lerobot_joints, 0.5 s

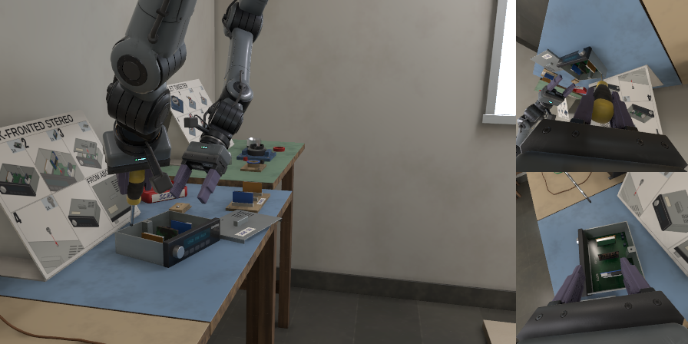R joints 29 35 -107 93 14 -21 -140, 269 -7 929, 34 61 -72, 88 -48 0, 65. L joints 51 72 -113 103 -4 13 44, 318 272 1027, 22 -66 -71, 92 39 -8, 30. Torso joints 726. Base. Camera 88 1158 1262, 2 -97 -23, -100 -3 1
{"right_j1.pos": 29.2, "right_j2.pos": 34.5, "right_j3.pos": -107.5, "right_j4.pos": 92.9, "right_j5.pos": 14.2, "right_j6.pos": -20.7, "right_j7.pos": -139.8, "right_grip.pos": 70, "left_j1.pos": 50.8, "left_j2.pos": 72.1, "left_j3.pos": -113.3, "left_j4.pos": 103.1, "left_j5.pos": -3.7, "left_j6.pos": 13.0, "left_j7.pos": 43.6, "left_grip.pos": 32, "t1.pos": 726.2, "forward.pos": 0.0, "left.pos": 0.0, "turn_left.pos": 0.0}

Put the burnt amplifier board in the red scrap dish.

{"right_j1.pos": 30.6, "right_j2.pos": 27.4, "right_j3.pos": -105.0, "right_j4.pos": 84.0, "right_j5.pos": 8.2, "right_j6.pos": -20.4, "right_j7.pos": -135.7, "right_grip.pos": 69, "left_j1.pos": 50.8, "left_j2.pos": 72.1, "left_j3.pos": -113.3, "left_j4.pos": 103.1, "left_j5.pos": -3.6, "left_j6.pos": 13.1, "left_j7.pos": 43.6, "left_grip.pos": 0, "t1.pos": 726.3, "forward.pos": 0.1, "left.pos": -0.1, "turn_left.pos": 0.0}
